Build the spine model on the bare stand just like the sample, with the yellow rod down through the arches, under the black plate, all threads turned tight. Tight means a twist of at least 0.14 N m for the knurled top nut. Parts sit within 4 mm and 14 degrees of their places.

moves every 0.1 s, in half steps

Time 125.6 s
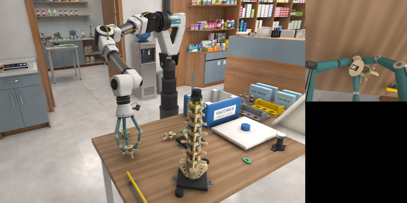C521 R472629447507597477531476408033t500479699i520511699m479512699e437515541

R548372488500496500500e499462493
R561370483502494501500e511468486
R571368481502494501500
R578368482502494501500
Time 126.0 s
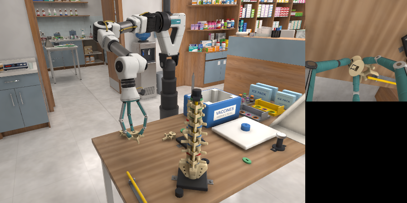C521 R479612444508597477533476409033t500479699i520511699m479512699e436510540

R583370489502494501500
R586372497502494501500
R590374508502494501500
R592378516500492500500
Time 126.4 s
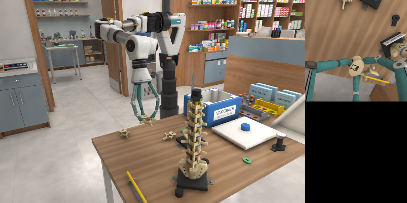C521 R494589443508597478537477410033t500479699i520511699m479512699e440506537

R594380525500492500500e527470482
R596386535
R598390545502494501500
R599396552502494501500
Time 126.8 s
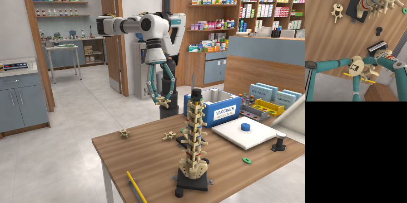C521 R507573446509597478540477411033t500479699i520511699m479512699e444501535

R600400559502492501500
R602404565
R603406567502494501500i490497497
R602406569502494501500e545466480
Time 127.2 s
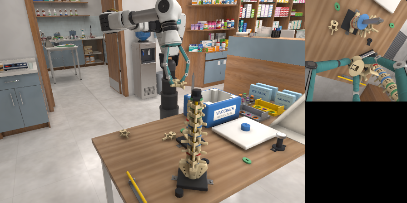C521 R523558455510597479543477413033t500479699i520511699m479512699e450498532

R600408568502494501500
R595412566502494501500
R581440557502494501500
R561470543
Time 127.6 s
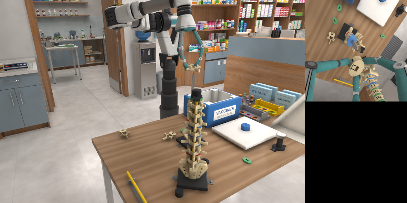C521 R540543466510598480546478414033t500479699i520512699m479512699e457492528

R536492526
R517498515
Ri491496498m510497497
hold
